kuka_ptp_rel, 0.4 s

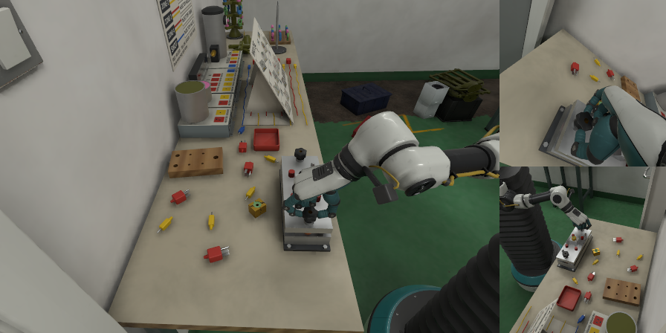R joints 8 5 94 -10 -68 26, 484 -297 84, 0 1 -100, 91 -41 -1, 15, tips 17 26 106, 17 68 107, 7 44 64, -10 41 57, -21 41 52. Torso joints 443. Base. Camera 701 2 550, -21 -71 -67, -95 32 -4

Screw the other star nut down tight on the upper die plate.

PTP_REL {A1 10.81, A2 -7.22, A3 -18.06, A4 -23.92, A5 -18.19, A6 47.41}
GRIP(0.2)
